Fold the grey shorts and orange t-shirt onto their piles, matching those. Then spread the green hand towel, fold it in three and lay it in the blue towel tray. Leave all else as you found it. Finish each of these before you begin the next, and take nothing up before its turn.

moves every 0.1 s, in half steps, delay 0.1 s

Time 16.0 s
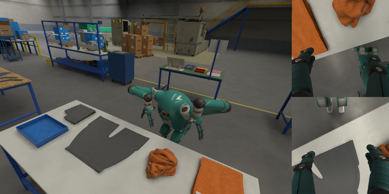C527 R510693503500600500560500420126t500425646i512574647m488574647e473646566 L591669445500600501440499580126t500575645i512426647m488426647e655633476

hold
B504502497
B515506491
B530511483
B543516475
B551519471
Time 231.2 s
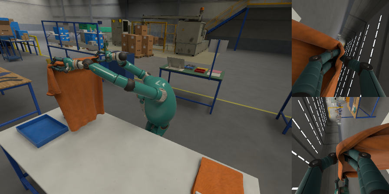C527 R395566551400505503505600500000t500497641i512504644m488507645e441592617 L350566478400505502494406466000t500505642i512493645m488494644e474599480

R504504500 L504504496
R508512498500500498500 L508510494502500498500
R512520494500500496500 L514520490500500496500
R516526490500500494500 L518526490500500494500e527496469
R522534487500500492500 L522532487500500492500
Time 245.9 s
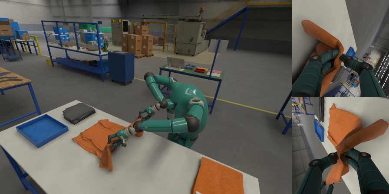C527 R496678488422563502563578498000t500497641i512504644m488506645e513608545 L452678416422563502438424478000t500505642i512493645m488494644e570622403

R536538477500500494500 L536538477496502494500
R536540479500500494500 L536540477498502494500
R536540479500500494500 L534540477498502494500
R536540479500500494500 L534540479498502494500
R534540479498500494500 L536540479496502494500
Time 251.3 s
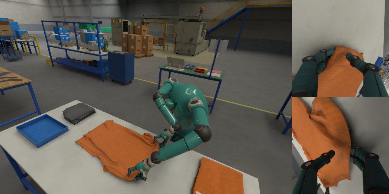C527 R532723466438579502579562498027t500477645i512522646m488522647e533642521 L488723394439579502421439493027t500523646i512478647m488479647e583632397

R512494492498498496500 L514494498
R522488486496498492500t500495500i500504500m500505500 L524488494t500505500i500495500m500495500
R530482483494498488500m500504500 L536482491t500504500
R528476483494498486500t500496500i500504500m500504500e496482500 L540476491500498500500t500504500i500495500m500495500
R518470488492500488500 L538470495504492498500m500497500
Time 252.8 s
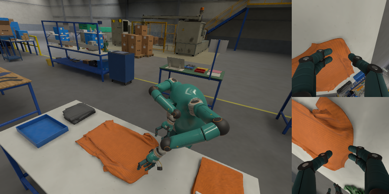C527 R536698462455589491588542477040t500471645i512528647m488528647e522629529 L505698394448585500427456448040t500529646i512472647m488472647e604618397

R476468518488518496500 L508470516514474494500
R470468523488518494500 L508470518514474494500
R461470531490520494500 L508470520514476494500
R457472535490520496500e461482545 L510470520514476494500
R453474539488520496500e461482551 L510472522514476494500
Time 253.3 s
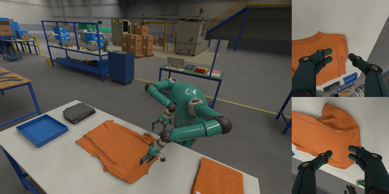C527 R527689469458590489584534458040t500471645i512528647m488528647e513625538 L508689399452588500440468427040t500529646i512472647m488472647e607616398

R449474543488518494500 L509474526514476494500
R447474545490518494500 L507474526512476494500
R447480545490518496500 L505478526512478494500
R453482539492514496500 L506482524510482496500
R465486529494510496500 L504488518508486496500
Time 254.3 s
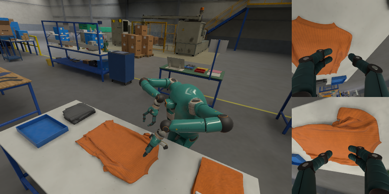C527 R510682484461591486576524439040t500471645i512528647m488528647e501623559 L510682407458591501460482410040t500529646i512472647m488472647e608614398

hold
B501498503
B502494507
B504490511
B506487515
L500498502 B507484519
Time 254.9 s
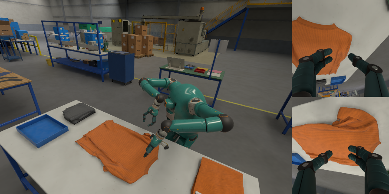C527 R510682484461591486577524441040t500471645i512528647m488528647e498623559 L512682408457591500462482409040t500529646i512472647m488472647e609614402

B508481523
B509478526
B510475530
B512473533
B513471535
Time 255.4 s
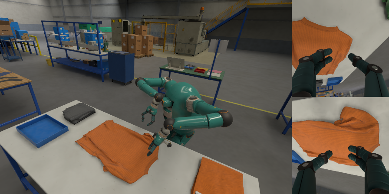C527 R507682486462591482582524449040t500471645i512528647m488528647e488623559 L517682410458591496471482406040t500529646i512472647m488472647e615614414

R498500500 B514469538
B515467540
B515465542
B516464543
B517463545
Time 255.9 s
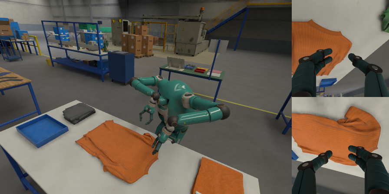C527 R503682488465591476589524461040t500471645i512528647m488528647e473623557 L524682414459591489485482403040t500529646i512472647m488472647e621614434

B517462546
B517462547
B517462546
B517462546
B517462545
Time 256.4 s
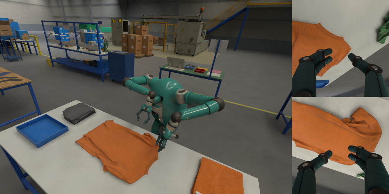C527 R498682490470591471594524477040t500471645i512528647m488528647e456623552 L532682421461590482502482402040t500529646i512472647m488472647e624614457

B516463545
B516464543
B515466542
B515467540
B514469537
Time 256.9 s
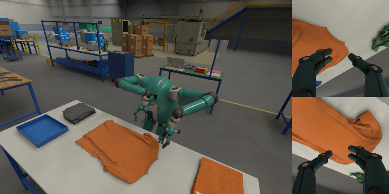C527 R494682490475591466597524493040t500471645i512528647m488528647e442623545 L538682428465591476519482403040t500529646i512472647m488472647e622614478

B512471534
B511474532
B510476529
B509479525
B508482522
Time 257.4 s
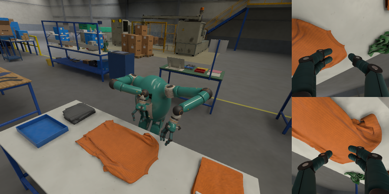C527 R490682490480591463597524505040t500471645i512528647m488528647e432623539 L541682434468591472530482406040t500529646i512472647m488472647e619614494

B506485518
B505488514
B504491510
B502495507
hold
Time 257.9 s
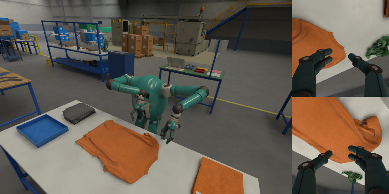C527 R488682490482591462597524511040t500471645i512528647m488528647e428623536 L542682437470591470536482408040t500529646i512472647m488472647e618614500

hold
hold
hold
hold
E502503
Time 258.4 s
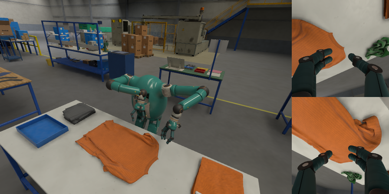C527 R488682490482591462597524511040t500471645i512528647m488528647e428623536 L543682437470591470536482408040t500529646i512472647m488472647e618614500

E512521
E527548
E540573
E543580
E535564
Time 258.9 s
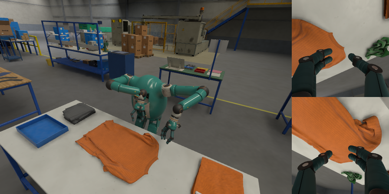C527 R488682490482591462596524511040t500471645i512528647m488528647e428623536 L543682437470591470536482408040t500529646i512472647m488472647e618614500

hold
hold
hold
hold
hold
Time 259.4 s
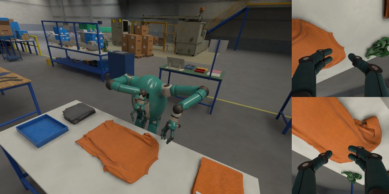C527 R488682490482591462596524511040t500471645i512528647m488528647e428623536 L543682437470591470536482408040t500529646i512472647m488472647e618614500

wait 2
R490502506501506497500 L497504507502496499500
R479504512500512496500t500501500i500499500m500499500 L492508514503490501500i500501500m500501500
R467506522500518493500i500499500 L487512522505484501500
R458508528500522493500 L485514525507480500500t500499500
R451510532501528490500 L481516530510478501500
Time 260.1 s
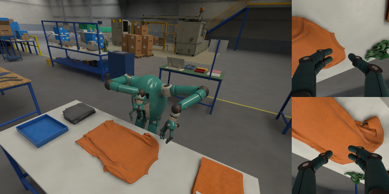C527 R483683494482592464598520501039t500472645i512527647m488527647e422624539 L541684440472591470544485412039t500529646i512472647m488472647e617615499

R446512535501530490500t500501500m500499500 L479518534510474501500i500501500m500501500
R445512536501530490500 L480520536510474501500
R446512535503532489500 L481520535510474501500t500499500i500502500
R448512534502532487500i500499500 L481518535510472501500i500501500
R450512533500532488500 L482518532510472501500t500499500i500501500m500501500
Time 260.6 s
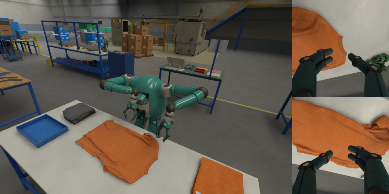C527 R469686503482594470596510473037t500472645i512527647m488526647e408628547 L536689449479594473564492424037t500528646i512474647m488473647e614616495

R450512533501532490500t500504499i500497499m500497499 L482518532510474501500
R451512532503530489500t500500501i500499500m500499500 L482520532510474501500m500501500
R453512531503530489500t500504499i500497499m500497499 L484518531510474501500
R457512529501532490500t500499500i500501500m500501500e462506542 L485518530512472500500t500499500i500501500m500501500
R458512528501532490500i500500501m500500501e465504540 L485516530512472500500
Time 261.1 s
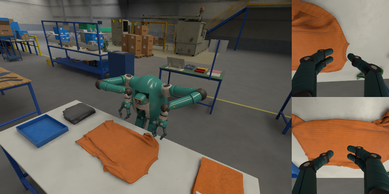C527 R455690512484596476585501447033t500475645i512524646m488524646e396632558 L532694458485596477581499442036t500527646i512474647m488474647e609617490

R463514527500530488500t500499501i500501501m500501501 L486516527510474501500
R464514526502530487500t500504500i500498500m500498500 L486516527510474501500i500501500m500501500
R465512523501532490500t500501500i500499500m500499500 L488514526510474501500t500499500
R469514521501532490500i500499500 L489514525510474501500i500501500m500501500
R473514521501532490500 L490514522510474501500
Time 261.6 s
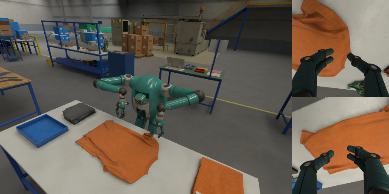C527 R445693519488597481565493424031t500476645i512524647m488524647e388635569 L529698466490598483593503464033t500526646i512475647m488475647e605619486

R475512520500532493500 L490514522507476500500e486502488
R476512519501532495500 L492514521504480500500e487500489
R476514519501532495500 L490512522503482501500e485500490
R476512519500532496500 L490510522503480501500
R476516519501532497500 L493514523504480500500
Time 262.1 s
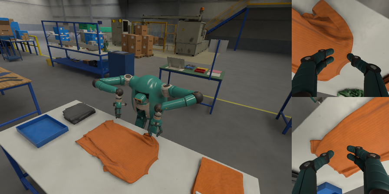C527 R439697525489598484538490408032t500475645i512524647m488524647e384636577 L526701472493599486599505484032t500525646i512476647m488476647e601620483

R476516519501534497500 L493516523504480500500
R476514519500534496500 L492512521503482501500
R478514518500532496500 L492510521503482501500
R478514518501532495500 L494512520503480501500
R480514517501532495500 L493512519504480502500
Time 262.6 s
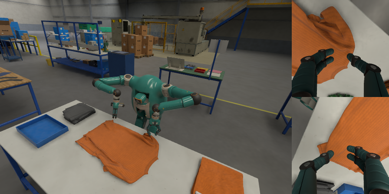C527 R432701530488599488508489401032t500475645i512524647m488524647e381639584 L524705478495599488600505503032t500525646i512476647m488476647e597622480

R480514517500532496500 L493512519505480501500
R480514517501532497500 L494512520504482500500
R480514517501534497500 L494510520503482501500
R483514518500534496500 L493510519503480501500
R484514517500532496500 L493510519504480500500
